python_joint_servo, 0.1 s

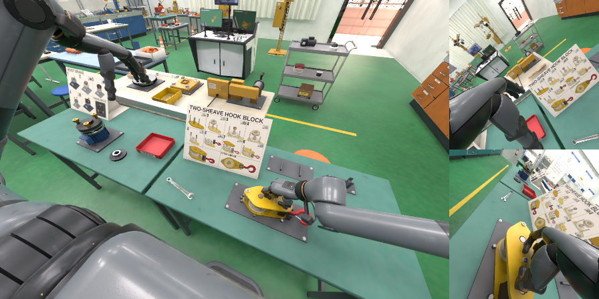R joints 77 66 -109 127 45 -21 32, 434 -47 869, 0 0 -100, 35 94 0, 13, tips 18 25 107, 26 66 108, 6 44 74, -13 40 66. L joints -16 79 59 124 91 -97 22, 405 452 1246, 0 0 -100, -100 0 0, 96, tips 17 13 122, 29 -106 123, 6 -107 125, -18 -107 121. Torso joints 683. Base. Camera 124 32 1438, 62 27 -73, 40 -92 0
right.servo_j([1.338, 1.157, -1.903, 2.223, 0.779, -0.371, 0.551])
right.gripper.move(0.013)
right.move_thumb(0.018, 0.025, 0.107)
right.move_index(0.026, 0.066, 0.108)
right.move_middle(0.006, 0.044, 0.074)
right.move_ring(-0.013, 0.040, 0.066)
left.servo_j([-0.283, 1.382, 1.023, 2.170, 1.585, -1.692, 0.388])
left.gripper.move(0.096)
left.move_thumb(0.017, 0.013, 0.122)
left.move_index(0.029, -0.106, 0.123)
left.move_middle(0.006, -0.107, 0.125)
left.move_ring(-0.018, -0.107, 0.121)
torso.move(0.683)
base.move(0.000, 0.000, 0.000)

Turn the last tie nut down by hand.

right.servo_j([1.482, 1.116, -2.026, 2.197, 0.965, -0.263, 0.366])
right.gripper.move(0.006)
right.move_thumb(0.018, 0.031, 0.106)
right.move_index(0.025, 0.062, 0.107)
right.move_middle(0.006, 0.044, 0.071)
right.move_ring(-0.013, 0.040, 0.063)
left.servo_j([-0.283, 1.383, 1.022, 2.169, 1.585, -1.692, 0.388])
